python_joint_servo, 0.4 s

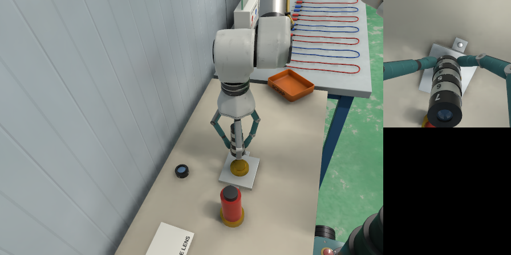R joints 116 37 -113 138 96 -71 -71, 411 -69 60, 0 0 -100, -97 24 0, 32, tips 0 -22 199, 19 11 200, -20 11 199. Torso joints 313. Camera 308 371 614, 32 -63 -71, -94 -31 -15
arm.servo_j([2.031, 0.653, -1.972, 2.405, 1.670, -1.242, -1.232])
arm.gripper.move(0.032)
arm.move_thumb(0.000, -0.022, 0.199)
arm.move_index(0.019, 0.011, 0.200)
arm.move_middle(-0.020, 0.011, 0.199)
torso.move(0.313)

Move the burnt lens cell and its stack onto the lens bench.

arm.servo_j([2.011, 0.831, -2.062, 2.387, 1.591, -1.251, -1.413])
arm.gripper.move(0.018)
arm.move_thumb(0.000, -0.016, 0.197)
arm.move_index(0.008, 0.005, 0.196)
arm.move_middle(-0.009, 0.006, 0.196)
